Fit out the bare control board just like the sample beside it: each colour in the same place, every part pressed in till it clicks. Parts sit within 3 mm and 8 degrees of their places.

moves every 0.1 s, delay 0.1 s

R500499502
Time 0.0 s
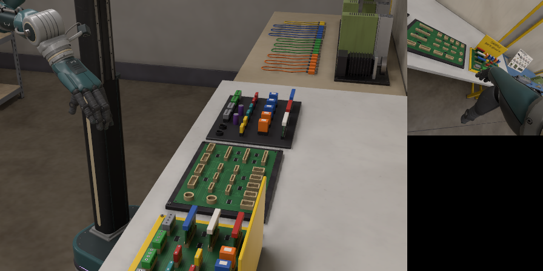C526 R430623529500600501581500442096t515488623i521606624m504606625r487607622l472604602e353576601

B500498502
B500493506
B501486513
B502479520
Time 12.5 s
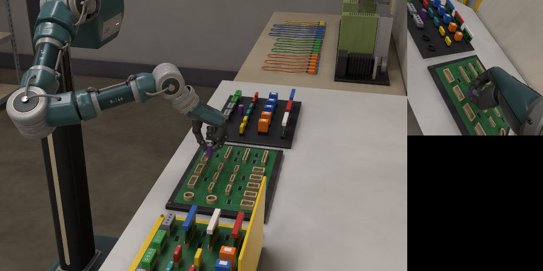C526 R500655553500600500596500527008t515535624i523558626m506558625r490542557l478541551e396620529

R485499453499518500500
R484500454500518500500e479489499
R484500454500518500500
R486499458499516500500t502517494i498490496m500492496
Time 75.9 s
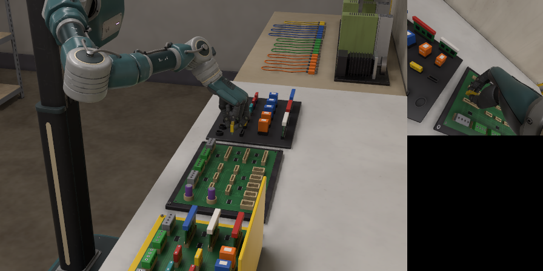C526 R516650572500600500597500474003t514535625i525552626m506555625r490541559l479540554e433595524

R484499449499500499500e458482487
R483500449r500501498l500501498
R483499449
R483500449
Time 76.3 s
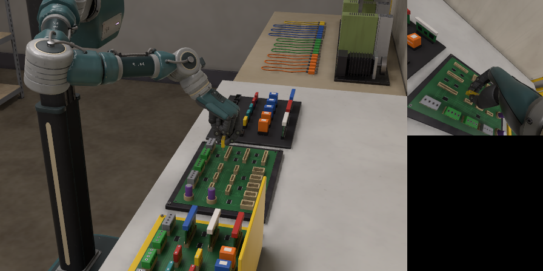C526 R509650550501600500597499474003t514535625i525552626m506555625r490542557l478541552e414588518

R484502450
R486510454
R488517460
R491517473
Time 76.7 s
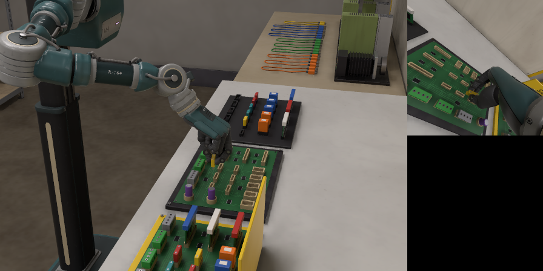C526 R503653528501600500597499474003t514535625i525552626m506555625r490542556l478542551e401584517

R494512487t505526490r499501500
R497506496
hold
hold
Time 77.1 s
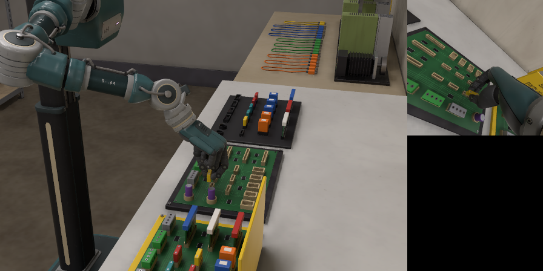C526 R501658522501600500597499474003t514536625i525552626m506555625r490543556l478542551e398584517

hold
R501499501500504501500
R502499501501507501500
R503499501501508501500
R501500500501507501500
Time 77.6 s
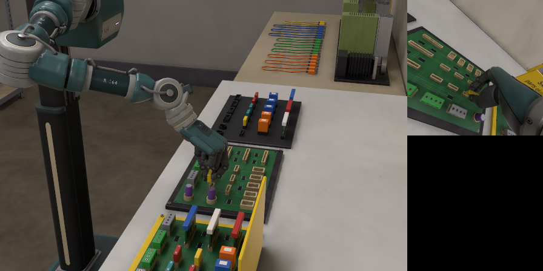C526 R501657522500600500595500469003t514536625i525552626m506555625r489543556l478542551e399584517

R501501500t506526489m499488494
R500502501500501500500
R499503502
R499503502
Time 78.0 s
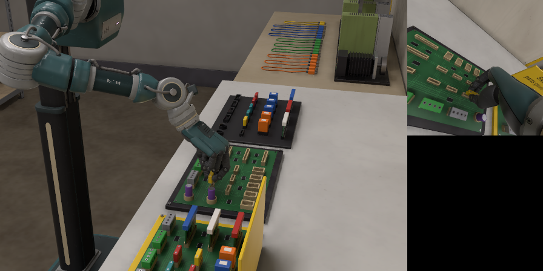C526 R502658522499600501593502463003t515536625i525553626m506555625r489543556l478542551e401585517

R499503501
R500504501
R499507502
R499510502
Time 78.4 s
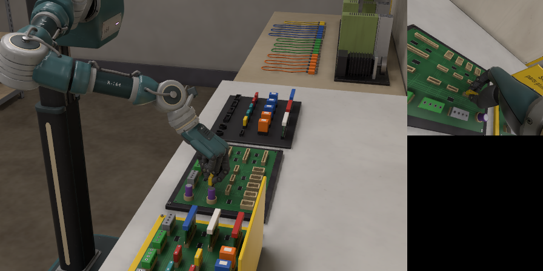C526 R502660522499600501593501463003t515536625i525553626m506555625r489543556l478542551e401585517

R499514501
R499516501
R498515501t503525490m499489494
R498510501
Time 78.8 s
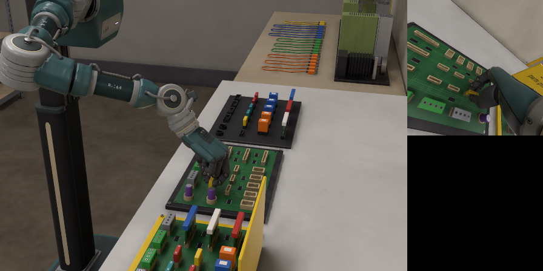C526 R502662522500600501593501463003t515536624i525552626m506555625r489543556l478542551e402586517

R498505501
R498501501
R498498501
R498497502
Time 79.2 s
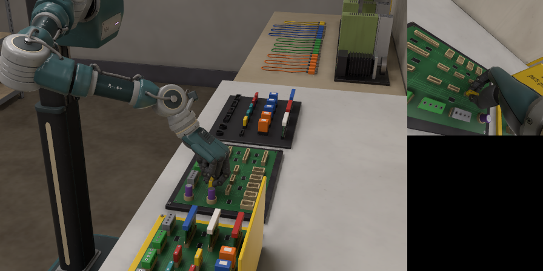C526 R502662522500600501593501463003t514536624i525552626m506555625r489543556l478542551e402586517

hold
hold
Rt501513496i497493498m499494498
Rt500500499i500499500m500499500
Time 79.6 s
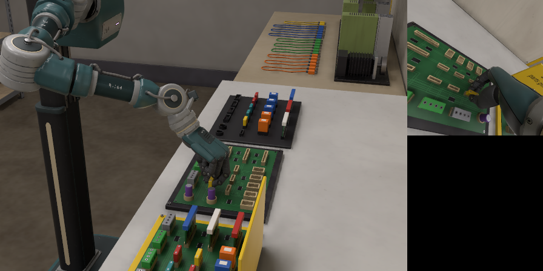C526 R502662522499600501593502463003t514535625i525552626m506555625r489543556l478542551e401586517

R499494501t500499500i500501500m500501500
R499488501t500499500i500501499m500501499
R499485502t500499500i500503500m500502499
R500488505t500498500i500503500m500503500
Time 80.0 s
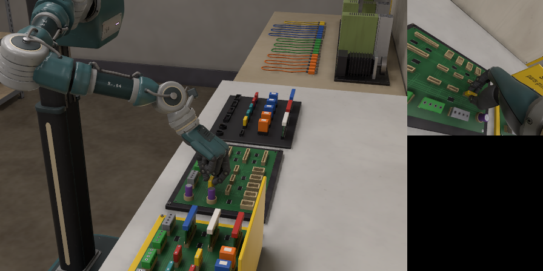C526 R502659522499600502593501463007t514533625i525554626m506557625r489543556l478542551e401585517

R503493513t501493500i500511500m500508501r500499504l501498502
R506497524t501490500i500515500m500511501l501498503e511501500
R510499537500499500500t501493500i499511499m500509500r500498507l501498505
R513500546r500500504l500499504
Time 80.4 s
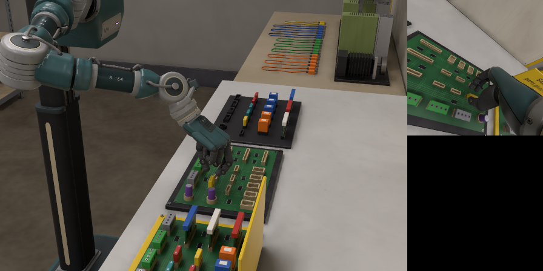C526 R503656527499600502593501463021t515527625i525564626m506564626r490542559l478540553e402585517

R513500551499498500500r500501503
R513500553r500500502l500500502
R513500553500498500500
R514500553l501500502e535511508
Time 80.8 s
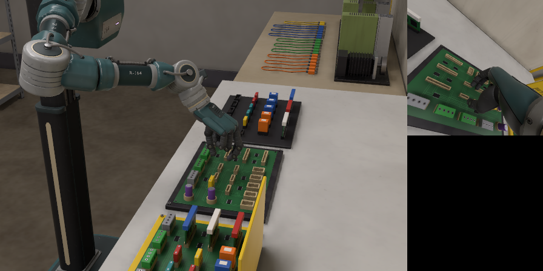C526 R509656548499600501594501465030t515524625i524569625m506569625r490542563l478539557e414590518

R514499552500498500500r500499501e537512511
R514499552e538514514
R513500552500498500500r500499501l500500501e538515517
R514499553499498499500r500500501e539514520
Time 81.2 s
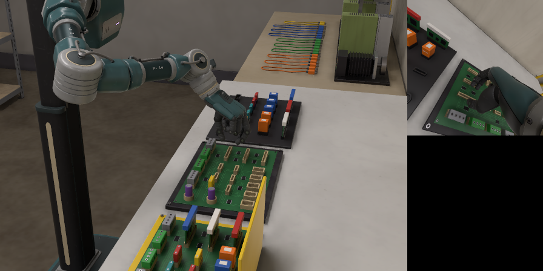C526 R516656570499600501595501468030t515524625i524569625m506569625r490541565l479539559e430596523

R514500553e540514524
R514500552500499500500e539513527
R514500552500498500500e537512529
R514499552e536511532
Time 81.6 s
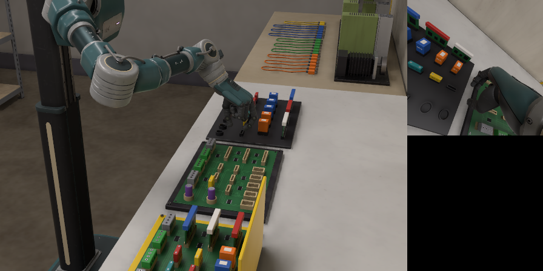C526 R522656592499600500595501470030t515524625i524569625m506569625r490540566l478539560e448602534

R514499552500498499500e535509535
R513500551e532507536
R512500547500498500500
R510500540
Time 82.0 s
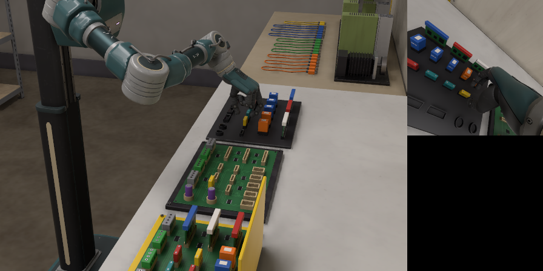C526 R529656615500600500596500472030t515524625i524569625m506569625r490540566l478539560e463606549

R506501527
R503503514
R501502506
hold
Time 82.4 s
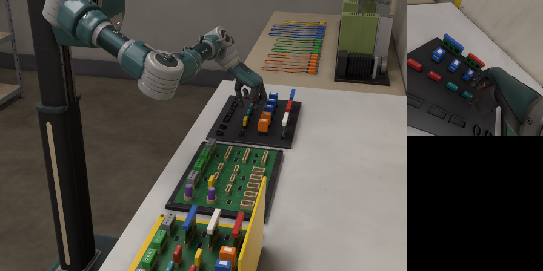C526 R532657627500600500596500473030t515524625i524569625m506569625r490540566l478539560e470608559

hold
R499500501
hold
hold
R499500501
hold
R499500501
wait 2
R498506501t500506500i499496500m500495500
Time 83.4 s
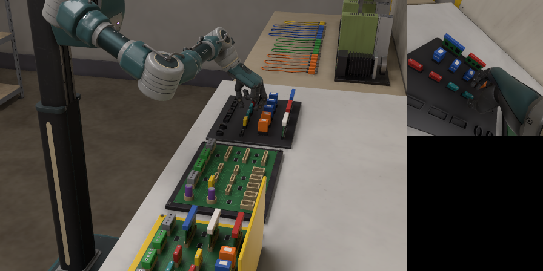C526 R532657627500600500596500474030t515524625i524569625m506569625r490540566l478539560e470609559

R498513502499499499500
R498514501t500506500i500496500m500495500
R499510501500500500500t500505500i500496500m500495500
R500505501t500505500i500496500m500495500
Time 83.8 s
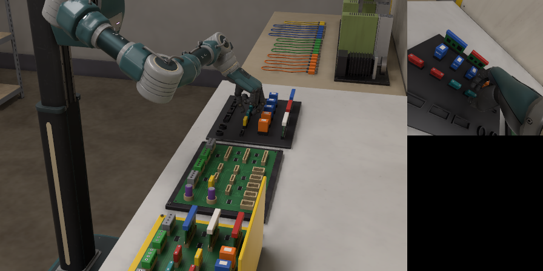C526 R532662627500600500597499474020t515529625i523565625m506564625r490540566l478539560e469611559

R499502502t500505500i500496500m500495500
Rt500505500i500496500m500495500
R499500501t500505500i500496500m500495500
Rt500505500i500495500m500494500
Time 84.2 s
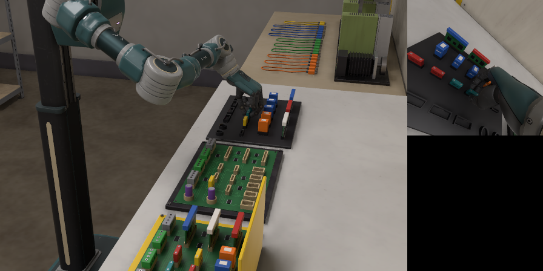C526 R532663627500600500597500474009t515535625i524561625m506558626r490540566l478539560e468612559

R500499501t500501499i500495500m500500499
R499493501i500495500e503494499
R499486500t500510497i499498499m499495498e503491497
R498477496t501519495i499495498m499490497r500500498l501501498e502488494
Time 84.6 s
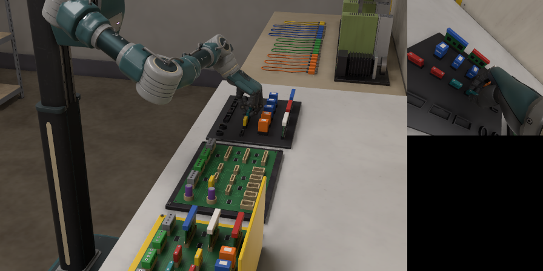C526 R532662627500600500597500474007t515535625i524556626m507557625r490540566l478539560e469611559

R496473491t503527491i498492496m499487495r500500497e499487489
R492479477t503527489i498488495m499486493l501500497e490489478
R488490464r500500497l501500497e480491469
R486496454i497488495r500500497e471491462
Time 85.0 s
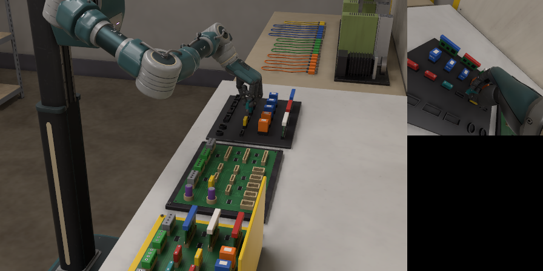C526 R530653622500600500597500474003t515538625i524557626m506556626r490541563l479540557e467606553

R485498449t502525490l500500498
R484499448r500500497l500500498
R484500449
R484500449r500501497l500501498e457487468
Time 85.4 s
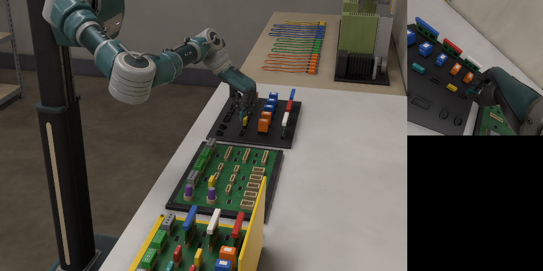C526 R524652600500600500597500474003t515538625i523557626m505556626r490540560l479540555e453602537

R484500448499500500500e456484471
R484499448e455485475
R484500448r500501498l500501498e455485479
R484499448e456485483
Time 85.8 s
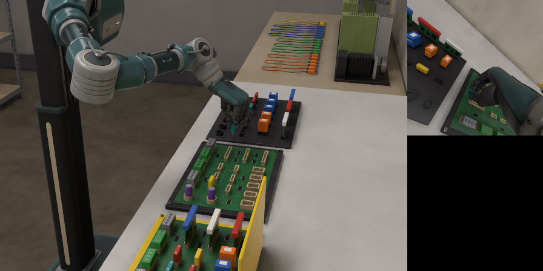C526 R517652577500600499597500474003t515538625i523557626m505556626r490541558l478541553e434596525

R484499448e457484486
R484499448m500486492r500501499e459483489
R485501449
R486506453
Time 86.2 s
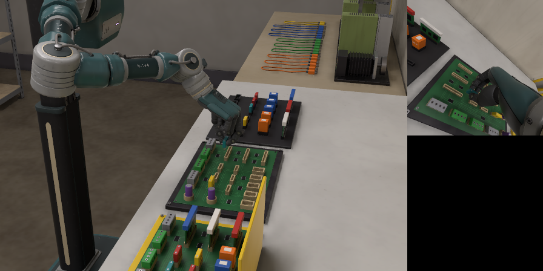C526 R511652556500600499597500474003t515538625i523557626m505556626r490542556l478541551e415589518

R487511459
R491513473
R495511486
R498506496
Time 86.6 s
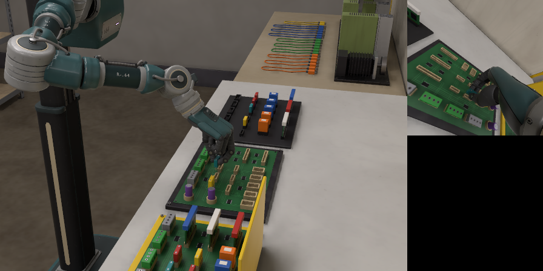C526 R505656536500600500597500474003t516538625i523557625m507556626r490543556l478541551e405586517

R499502500
hold
Rt501525489
hold
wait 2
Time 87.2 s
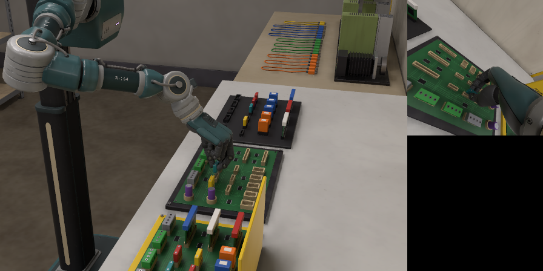C526 R505658534500600499597500474003t516538625i523557625m507556626r490543556l478541551e404586517

R500498502
hold
hold
hold
R498499501499496499500
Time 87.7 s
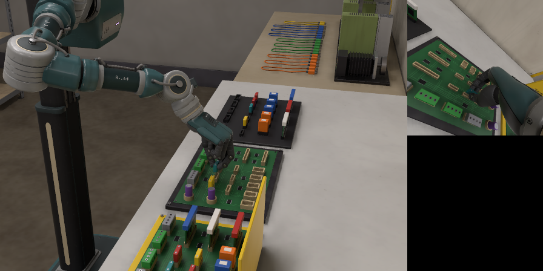C526 R505658535500600499597500474003t516538625i523557625m507556626r490543556l478541551e404586517

R498500501499492499500
R498501501500493500500
R499501501
R499502502
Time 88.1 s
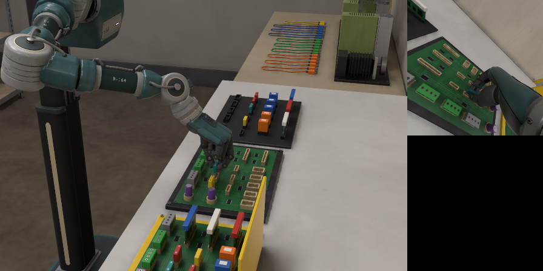C526 R504658534501600499598499482003t516538625i523557625m507556626r490543556l478541551e403586517

R499503502t500524490
R499504501
R499505501
R499507501
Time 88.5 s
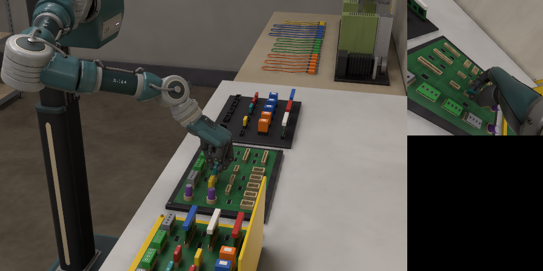C526 R504659534501600499598499482003t515538625i523557625m507556626r490543556l478541551e403586517

R499510501
R499513501
R499515501i499490496m498486493
R498514501
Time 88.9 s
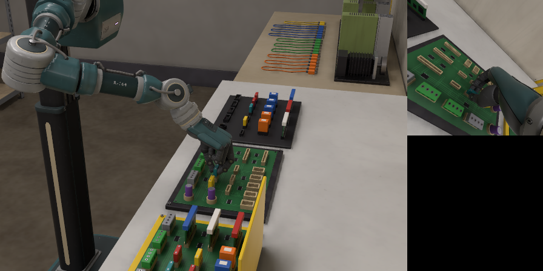C526 R505662534502600499598498482003t515537625i523556625m507555625r490543556l478541551e404587517

R498509501
R498504501t503527489i498490496m501488495
R498500501
R498498501
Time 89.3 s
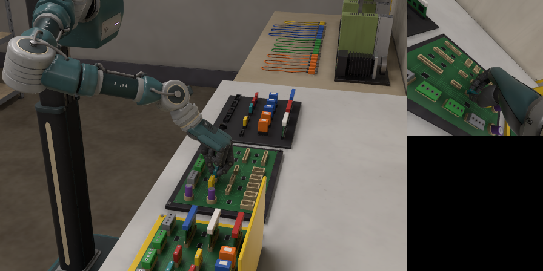C526 R505662534501600499598499482003t515537625i524556625m506555625r490543556l478541551e404588517

R498496502
hold
R499497502
hold
hold
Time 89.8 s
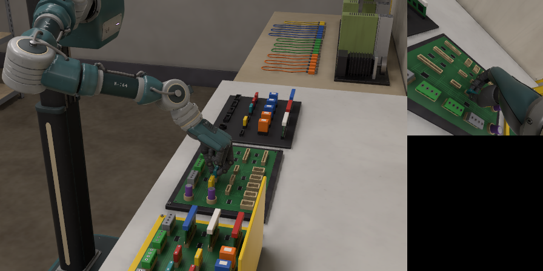C526 R504662534501600499598499482003t516538625i524557625m507555626r490543556l478541551e404587517

R499498502t501513496i499494498m499493497
Rt500499500i500499500m500499500
R499493502i500501500m500501500
R499488502t500499500i500502500m500502500
R499487502t500499499i500502499m500502499
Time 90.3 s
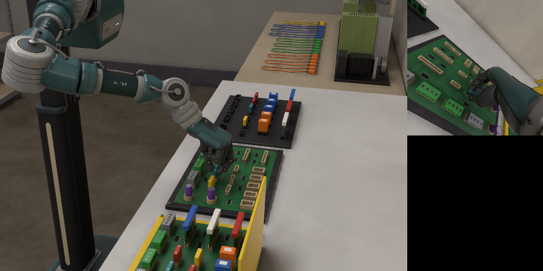C526 R504661534501600499598499482007t516535626i524558626m507556626r490543556l478541551e404587517

R500489504t500498500i500503500m500503500
R503494513t500492499i500508500m500508499r500498503l501498502
R506498525500501500500t500489500i500512501m500511500r500498506l501498505
R510500538i500509500r500499505l500499504e521508502
